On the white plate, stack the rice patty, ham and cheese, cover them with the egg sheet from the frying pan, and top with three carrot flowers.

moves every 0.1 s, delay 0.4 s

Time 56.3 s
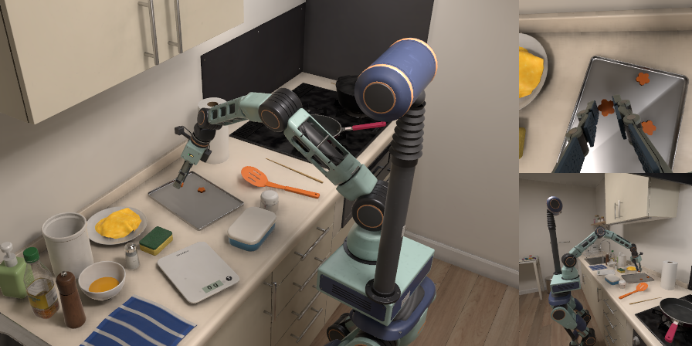C533 R431779657459590510524500597027e515678591

R461500463500492501500
R462501464500491501500
R469502471500494501500
R477504479500497501500
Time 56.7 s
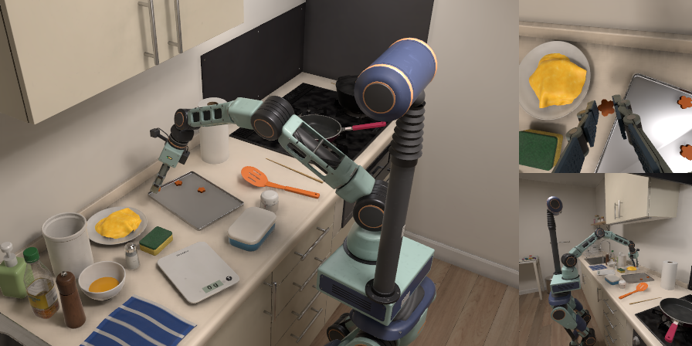C533 R413775641457590505512500599027e509683586

R488503489
R496501497
hold
hold
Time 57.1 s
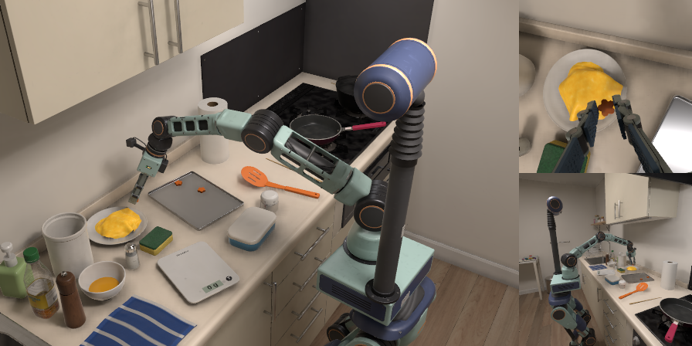C533 R399776628457590501503500600027e503691583

R492507496
R483514493
R481520491
R485519493
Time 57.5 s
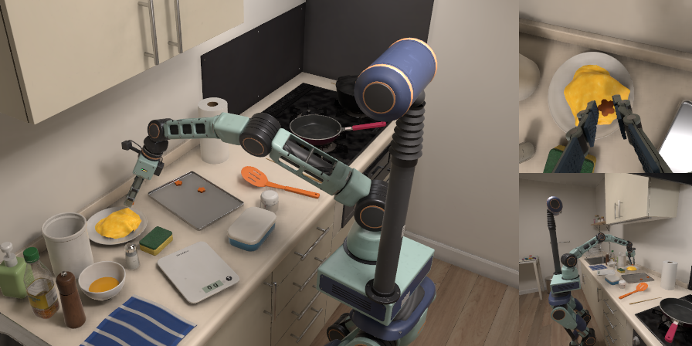C533 R398777627456590501503500600027e503692583

R491516496
R495514498500500500508
R498509500
hold
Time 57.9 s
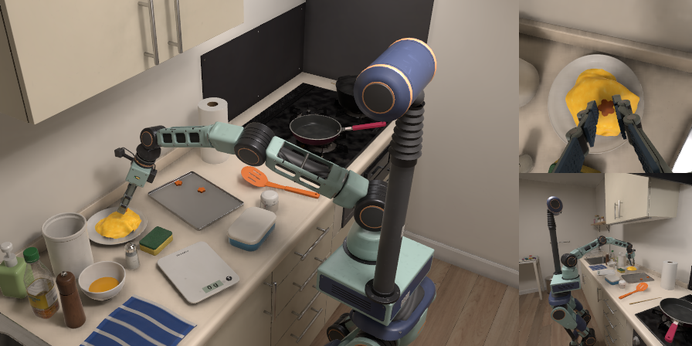C533 R392784624456590501503500600027e498702583

hold
hold
hold
hold
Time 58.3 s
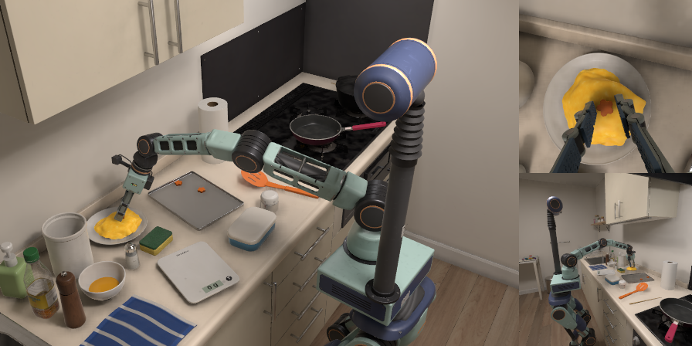C533 R390788624456590501503500600035e497705584

R502488499500500500503
R506476501
R517468508500501500500
R528470516500503500500
R537478524500505500500
R542489529500505499500
